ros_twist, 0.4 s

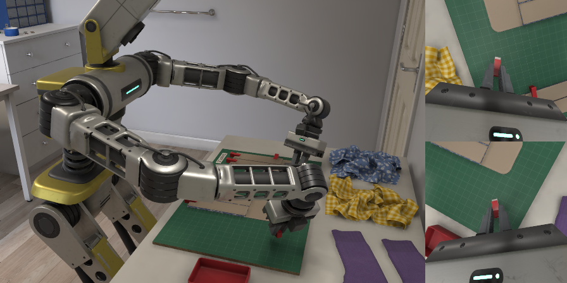R 527 -126 58, -30 41 -86, 81 58 0, 12. L 542 155 62, -21 -36 -91, -86 52 0, 12. Base. Camera 595 -961 638, -24 89 -39, 96 27 0

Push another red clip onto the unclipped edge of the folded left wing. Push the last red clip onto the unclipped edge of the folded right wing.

right_twist: {linear: {x: -0.152, y: 0.066, z: 0.021}, angular: {x: 0.00, y: -0.01, z: -0.74}}
right_gripper: {position: 0.000}
left_twist: {linear: {x: -0.152, y: -0.098, z: 0.020}, angular: {x: 0.00, y: 0.00, z: 0.55}}
left_gripper: {position: 0.000}
cmd_vel: {linear: {x: 0.000, y: 0.000}, angular: {z: 0.000}}
